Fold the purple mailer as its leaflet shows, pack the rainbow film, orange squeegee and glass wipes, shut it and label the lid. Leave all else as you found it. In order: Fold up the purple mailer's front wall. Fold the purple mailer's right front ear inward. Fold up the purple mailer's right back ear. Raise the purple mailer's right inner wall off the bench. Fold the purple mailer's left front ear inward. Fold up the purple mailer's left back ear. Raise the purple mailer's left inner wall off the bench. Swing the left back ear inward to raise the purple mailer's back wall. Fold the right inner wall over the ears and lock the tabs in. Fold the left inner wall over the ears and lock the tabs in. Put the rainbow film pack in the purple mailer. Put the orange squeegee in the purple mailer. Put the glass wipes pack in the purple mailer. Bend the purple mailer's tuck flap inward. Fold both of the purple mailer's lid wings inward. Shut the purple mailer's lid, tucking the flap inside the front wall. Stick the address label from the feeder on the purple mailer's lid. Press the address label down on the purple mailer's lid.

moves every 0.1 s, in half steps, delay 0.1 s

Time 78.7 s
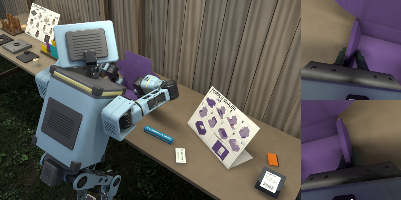C539 R509831646520593530582500443013e542751574 L457827679515592536584507447029e377753673

L497510509495502497490
L497508511497502497490
L497508509498502501490
L497508509501500502491
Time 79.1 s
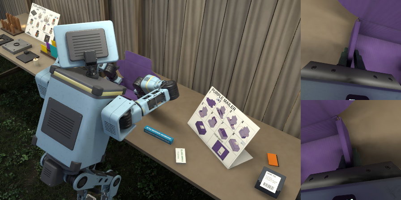C539 R509831646520593530582500443013e542751574 L457827679522592531583499444018e372754673

L498508507501500504491
hold
hold
hold
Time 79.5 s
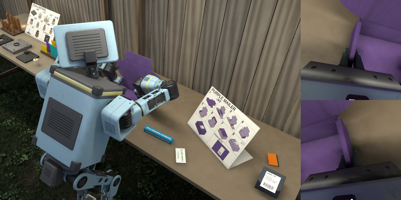C539 R509831646520593530582500443013e542751574 L457827679522593531583499444014e372754673

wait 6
L497510505505496509513
L497512505509494514500
L501510502509494516500
L501502497508496512485
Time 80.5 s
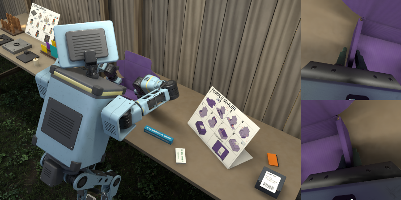C539 R509832646520593530582500443013e542751574 L456828680517593534584504446027e375755673

L502500499503498503500
L503500501497502497481
R503518501 L506502500494504494500
L505502503494502496500
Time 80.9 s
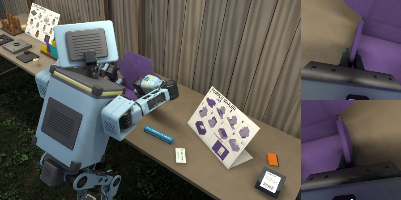C539 R509831646520593530582500443013e543751574 L456828680515592536584507446013e376754673

L505502503497502497500
L503502503497500497500
L503502503497500499500
L503500503
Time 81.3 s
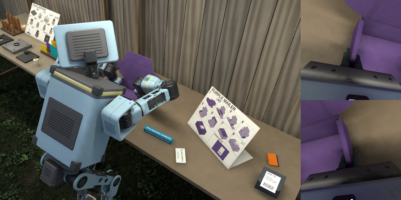C539 R509832646520593530582500443013e543751574 L456828680521593531583500444009e372755673

hold
hold
hold
L503510501e504496501
L501518502
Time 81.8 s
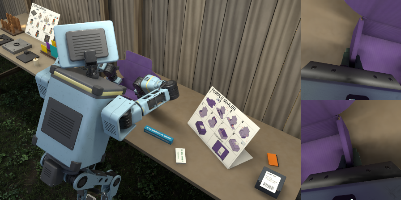C539 R509832646520593530582500443013e543751574 L457828680521593531583500444009e372755673

L501524502
L501534502
L499540503
L499542503
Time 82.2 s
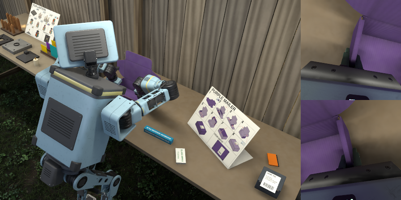C539 R509831646520593530582500443013e542751574 L457830680521593531583500444010e373755673

L499538503
hold
hold
hold
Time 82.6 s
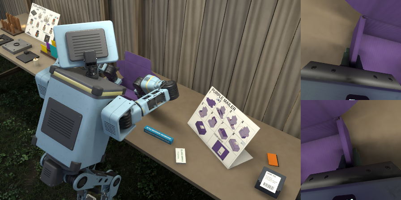C539 R509832646520593529582500443013e542751574 L457831680521593531583500444009e373756673

R503506501503498497513 L499524503500500500516
R503490501 L499512503
R499462498e504470492 L499502503
R497432497e506456487 L501488504
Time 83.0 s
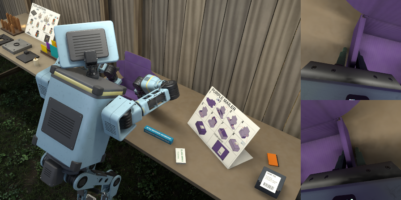C539 R510830646521593530583499444026e543750574 L456831680520593530583501444025e373756673

R494414489e507448483 L501466502e496480499
R491412480500496500532e511448475 L499442496e491466499
R498424463498486501500e522454459 L496424493e489462497
R508452441496472499500e535468440 L489422487498498501500e484464497
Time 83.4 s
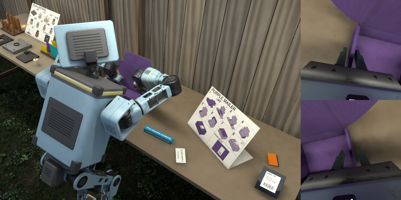C539 R508811642520593531584500446047e544739570 L456821680521593531583500444025e372752673

R520478420496456499500e549482414 L479422480497498503500e477462495
R529500404494446500500 L464430474493500504500e466464494
R533512396494440500500 L443448468486500509500
R532514394493438498500 L422464463480500515500
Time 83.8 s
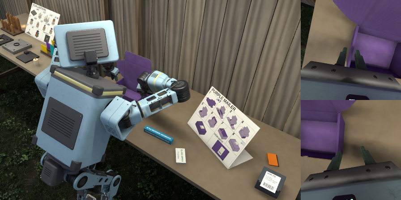C539 R513808624510594533597498478058e554735552 L450805675519594528583500444025e366744672

R532514394491438499500 L413474459476502516500
R534514394491438499500 L408478459476502516500
R535512396493438498500e510522372 L411482460476500516500e439494480
R535512396493438498500e498524374 L421484465478500516500e448492482
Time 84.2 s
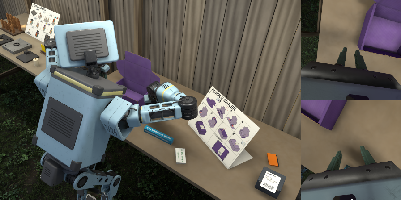C539 R521810600496595530597497524058e562740524 L431799666508599511582500443025e352742669

R535514396491438499500e491534379 L441488473483500512500
R535514396491438499500e481538386 L461494484488500508500
R532512399493440498500e472536398 L481498494
R530512408493444498500
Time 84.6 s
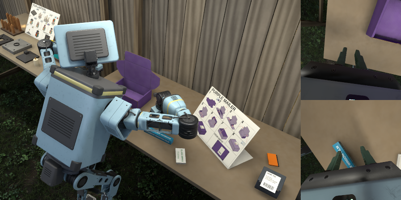C539 R528813578485597520576498565058e560747497 L420797661500600500582500443025e343741665

R525508430494458500500 L500500500
R516506454496474499500
R510504478497486499500
hold
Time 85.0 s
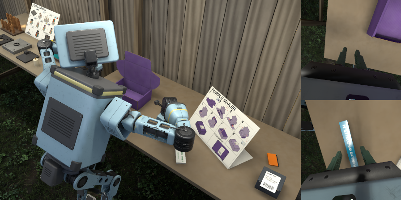C539 R532815564481597513555500583058e555753482 L420797661500600500582500443025e343741665

hold
hold
hold
hold
R499498498 L499500496
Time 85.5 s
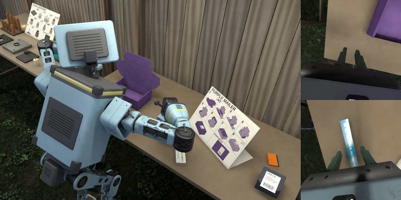C539 R532815564481597512554500584058e555753482 L420797661500600500582500443025e343741665

hold
hold
hold
R494530502
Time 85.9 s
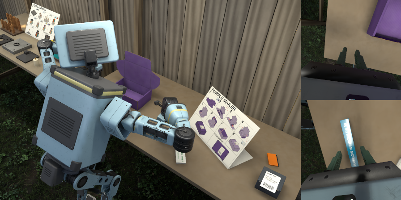C539 R532814564481597512554500584058e555753481 L419797660500600500582500443025e343741665

R490556501
R494562500
R497554499
R497544499
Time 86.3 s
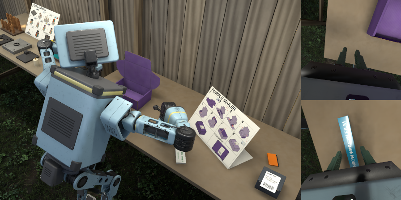C539 R531825564481597512554500584058e556754483 L419797660500600500582500443025e343741665

R498532501
R500518500
R500510500
hold
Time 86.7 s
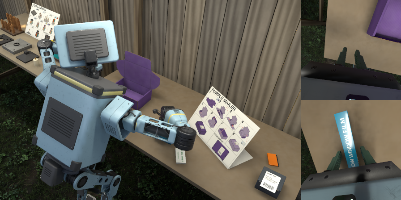C539 R531831564481597512554500584058e557755485 L419797660500600500582500443025e343741665

hold
R500500500500500500496
hold
R500500500500500500496
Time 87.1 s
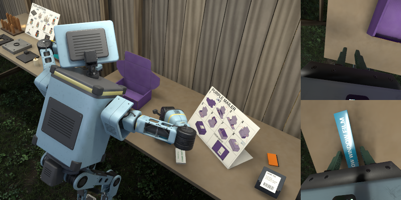C539 R531832564481597512554500584054e557755485 L419797660500600500582500443025e343741665

R500500500500500500496
R500500500500500500496
R500500500500500500496
R500500500500500500496
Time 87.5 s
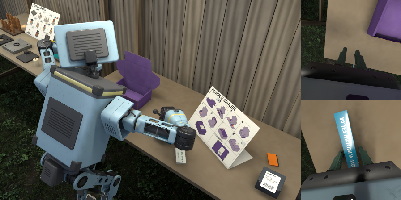C539 R531832564481597512554500584046e557755485 L419797660500600500582500443025e343741665

R500500500500500500496
R500500500500500500496
R500500500500500500496
R500500500500500500496
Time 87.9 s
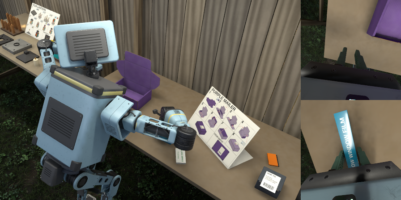C539 R531832564481597512554500584038e557755485 L419797660500600500582500443025e343741665

R500500500500500500496
R500500500500500500496
R500500500500500500496
hold
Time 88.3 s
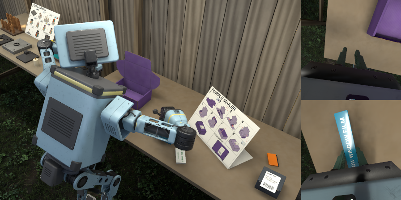C539 R531832564481597512554500584032e557755485 L419797660500600500582500443025e343741665

R502500499500500500496
R502496499
R500482500
R498462501
R500446500
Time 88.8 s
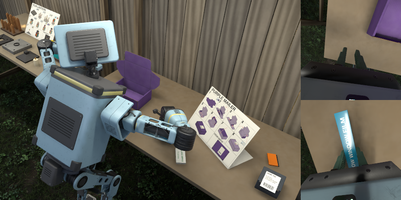C539 R531830564481597512554500584032e556755485 L419797660500600500582500443025e343741665

R500438500
R500448500
R500464500
R500482500
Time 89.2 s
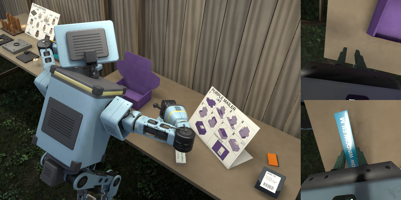C539 R531818564481597512554500584032e555754482 L419797660500600500582500443025e343741665

hold
hold
R477478537
R451456575
